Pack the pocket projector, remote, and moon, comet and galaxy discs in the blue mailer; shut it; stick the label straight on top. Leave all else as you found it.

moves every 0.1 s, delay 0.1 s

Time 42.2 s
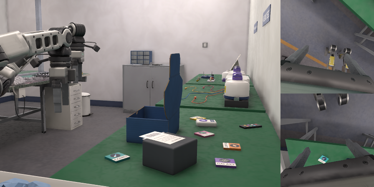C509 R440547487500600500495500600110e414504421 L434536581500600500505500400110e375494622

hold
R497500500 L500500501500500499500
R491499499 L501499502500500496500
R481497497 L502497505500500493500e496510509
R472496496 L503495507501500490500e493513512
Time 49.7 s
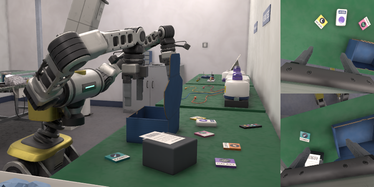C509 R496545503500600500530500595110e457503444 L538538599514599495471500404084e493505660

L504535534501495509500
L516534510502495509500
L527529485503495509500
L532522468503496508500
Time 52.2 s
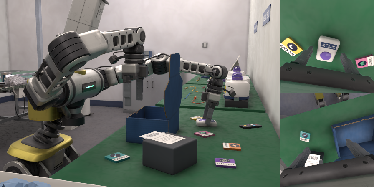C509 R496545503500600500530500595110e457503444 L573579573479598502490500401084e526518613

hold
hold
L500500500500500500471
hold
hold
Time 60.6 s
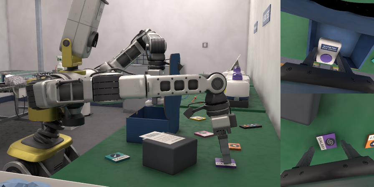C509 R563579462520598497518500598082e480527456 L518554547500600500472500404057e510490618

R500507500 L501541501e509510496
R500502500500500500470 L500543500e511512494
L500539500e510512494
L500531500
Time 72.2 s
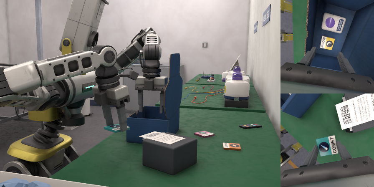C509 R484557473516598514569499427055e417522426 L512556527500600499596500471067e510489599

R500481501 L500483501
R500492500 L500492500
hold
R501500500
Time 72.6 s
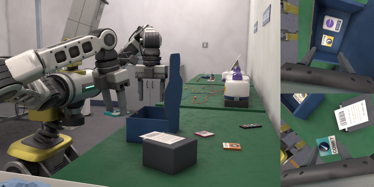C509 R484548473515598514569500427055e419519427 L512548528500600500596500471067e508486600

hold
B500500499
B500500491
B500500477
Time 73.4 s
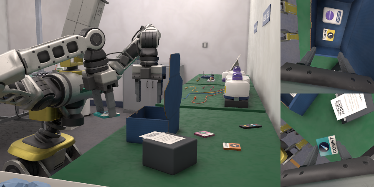C509 R475548467517598512561500420055e406519428 L508548518500600500592500461067e512486590

B500500430
B500500433
B500500440
B500500452
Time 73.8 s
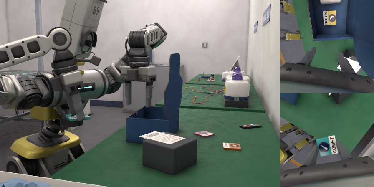C509 R456548459519598509543500410055e380519435 L499548502500600500582500443067e517486572

B500500467
R501500500 B500500483
L501500500
R501500500 L501500501
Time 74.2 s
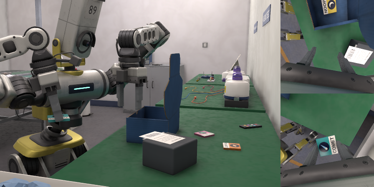C509 R445548456520598507533500406055e367519441 L492548495500600500576500435067e518486562

hold
hold
hold
R505500505500498500500 L504494499500501500493
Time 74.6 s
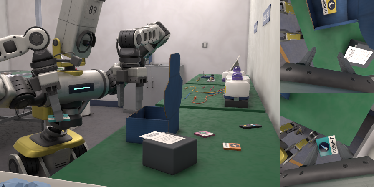C509 R445548456520598507533500406055e368519440 L493548495500600500576500435067e519486562

R511501512500496500500 L510487498499501499500
R521502522500492500500 L518476496498502498500
R529502531500488500500 L525466494498503498500
R534502537500486500500 L529459492497504498500
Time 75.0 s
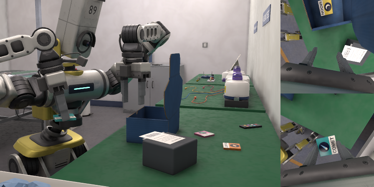C509 R450548461519598508539500408055e373515439 L497542494501600498575498434060e519486564

R536502539500486500500e545476499 L532457492497505497500
R537502540501485499500e547476503 L534458492497505497500
R537502540501485499500 L537461492497505497500
R537503539500485500500 L542469492497505496500
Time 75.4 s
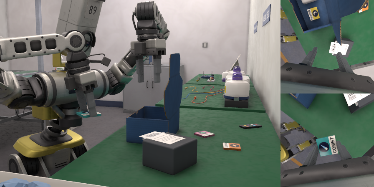C509 R465549477517598511558500418055e392505439 L510525491504600494570493429060e518485564

R537503539500484500500 L547480493498505496500
R537503540501484499500 L551496497499504496500
R537502540501485499500e550492519 L552511501499504496500e511510501
R537502539500485500500 L550518510499505496500
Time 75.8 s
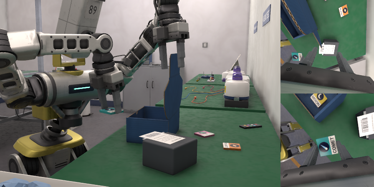C509 R480550494514598515575500434055e415500443 L529516488508599491564488425060e518487561

R537502539500485500500 L547520519500505496500
R537503539500485499500 L544520526501504496500
R536503539500485499500 L541520531501504496500
R535502538500486499500 L538519535501504496500
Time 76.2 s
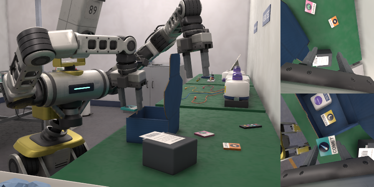C509 R496552511509598518588500452055e436499454 L550524495513599490558484420060e526492568

R532502534500487500500e535505533 L536519537502504496500e514508534
R524502525500491500500 L536518537502504496500e511508532
R515501516501494499500 L536517537503504496500
R507500507 L536518537503503496500
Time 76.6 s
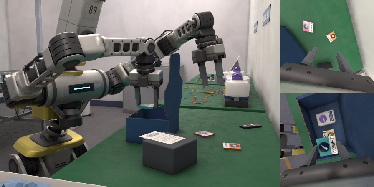C509 R509552525506598519595501469055e451502468 L566532511518598491552483416060e533496582

L535519538504503496500
L536519538504504496500
L536519537504504496500
L536520537505503496500
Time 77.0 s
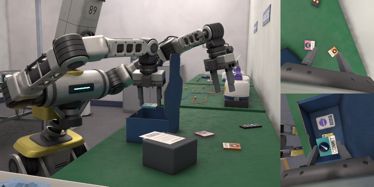C509 R511552527506598520596500471055e452503469 L581540527523597495547484413060e536501593

L536521537505503496500e503510517
L536522536505503496500
L535524535506504496500
L535526534507504496500
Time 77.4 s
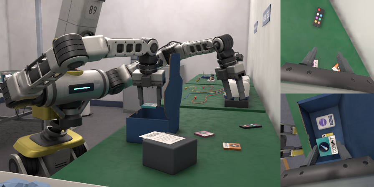C509 R511552527506598520596500471055e452502469 L596549543529596500541488410060e538507600

L536527533507503496500
L536528532506503495500e506519505
L534529531506503495500e507520503
L529531528506503496500e506517501
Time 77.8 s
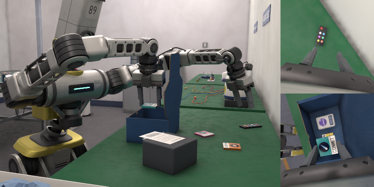C509 R511552527506598520596500471055e452502469 L611560557534594508536495407060e541514603

L523531521505502497500
L514527513
L505519505501500499500
L500510500
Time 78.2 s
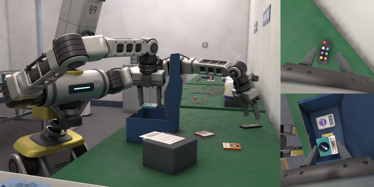C509 R511552527506598520596500471055e452502469 L621573566538591513533500406060e543520603

hold
L500500500
hold
hold
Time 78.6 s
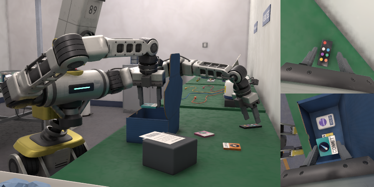C509 R511552527506598520596500471055e452502469 L621576567539591514533500406060e543521603

hold
R500507499 L498506500
R500516498 L496511501
R501531497 L497514501
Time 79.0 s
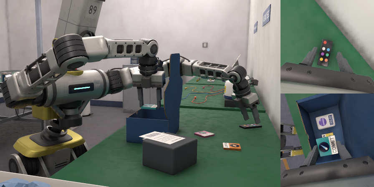C509 R511554527506598520596500471055e453503469 L621577567539591514533500406060e543521603

R501542497 L499512500
R500544498 L500508500
R500539500 L500503500500500500474
R500528500
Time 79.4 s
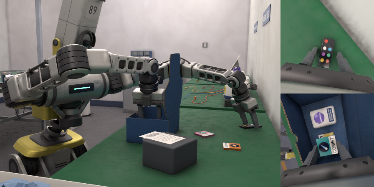C509 R511571526506598520596500471055e454510466 L620581567539591514533500406060e543523604

R500517500
R500507500
R500502500499500500512
L500500500500500500497
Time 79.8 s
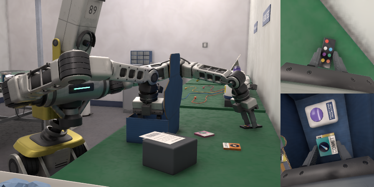C509 R511577526506598520596500471056e456513466 L620581567539591514533500406036e543523604

hold
hold
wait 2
R500492500 L500493500
R500482500 L499484499
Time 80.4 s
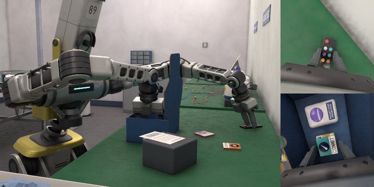C509 R511577526506598519596500471067e456513466 L620581567539591514533500406036e543523604

R500468500e494484503 L496470495499501501500
R499456500e492479504 L492461488497502502500
R497448497e490478503 L485460476494504502500
R494448491501500500463e487480499 L479465466492505503500
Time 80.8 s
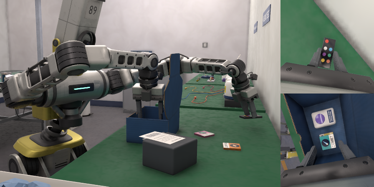C509 R511562526507598519596499471067e454507467 L618568563537592510531498405036e542519604

R485462477502500500500e479487484 L476469460491506504500
R475477464503500500500e469494469 L475469460491506504500
R470486456503500499500 L474468460491506503500
R469488455503500499500 L474468460492506503500
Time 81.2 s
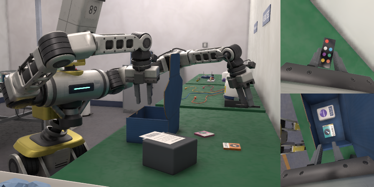C509 R503547514507597523596500471030e445501461 L608554547533594495523486404036e541514602

R469489455503500500500 L475469461493505503500
R469489455503499500500 L476469460493505503500
R469489455502499500500 L474468462493506502500e495485484
R469489455502500500500 L472468463493506502500e494484485
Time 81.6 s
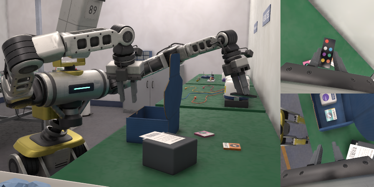C509 R490543495508596527596500472030e427504446 L597541530528594482516477404036e540509596

R469489455503500499500 L470468466494505501500
R469489455e459509487 L467469469495505501500
R470490457502500500500e463508491 L463469473495505501500
R472490461502500500500e468508494 L461469476496505501500
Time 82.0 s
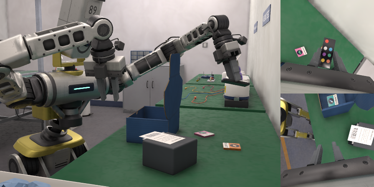C509 R477538476510595530596499472030e409509438 L584527516525593472509469405036e537502590

R479493470502500500500 L460470478497505500500
R487495480 L459470478497505500500
R495497491 L460470480497505500500
L459471480498505499500
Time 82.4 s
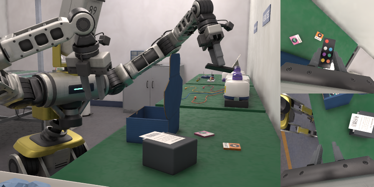C509 R469535465510594533596500471030e399512436 L566514506523591466502465407036e533496587

R500500500500500500500 L458472480499504499500e484481486
L456474480500504499500e483481486
L453481483500504499500e485484488
L450489486501504498500e486487492
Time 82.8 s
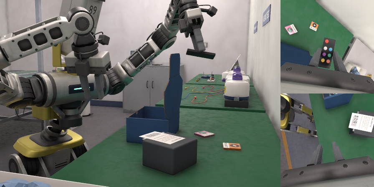C509 R469535464510594533596500471030e398512436 L548503498522590463496463407036e527488581

L449498490502504498500e488489495
L447504492502505498500e489490496
L448511495502504498500e490491497
L449516498503504498500e490492497
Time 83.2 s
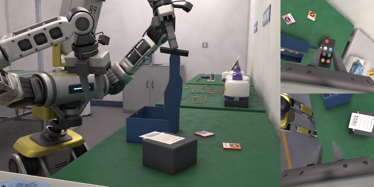C509 R469535464510594533596500471030e398512436 L526503493523591464489466407036e522483578

L454523504505504497500
L460530511506505497500
L474538520507504497500
L487542528508504497500
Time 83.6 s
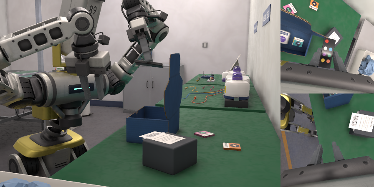C509 R469535464510594533596500471030e398512436 L507514496525592470482474405036e519481578

L499544533509503497500e511507518
L506543534508503497500e512509520
L509542534508503497500e513511520
L510542534508503497500
